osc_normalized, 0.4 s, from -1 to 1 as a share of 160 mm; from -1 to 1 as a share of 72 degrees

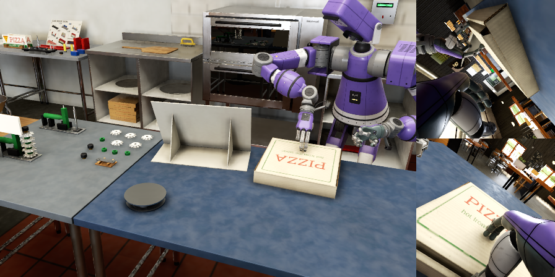R 455 -79 899, 4 1 -100, 97 24 4, 75, tips 15 3 124, 24 92 125, 6 93 125, -10 40 66. L 456 166 971, 97 25 2, -25 97 0, 27, tips 15 -26 124, 24 -67 125, 7 -68 125, -10 -40 66. Base. Camera 1884 415 1570, -75 -53 -41, -58 81 1

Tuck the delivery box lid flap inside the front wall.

[-0.004, 0.000, -0.048, -0.025, 0.107, 0.000, -0.56, -0.003, -0.012, 0.003, 0.000, 0.000, 0.000, 0.000, 0.000, 0.000, 0.000, 0.000, 0.000, 0.000, 0.000, 0.000, 0.000, 0.000, 0.000, 0.44, 0.000, 0.000, 0.000, 0.000, 0.000, 0.000, 0.000, 0.000, 0.000, 0.000, 0.000, 0.000, 0.000, 0.000, 0.000]
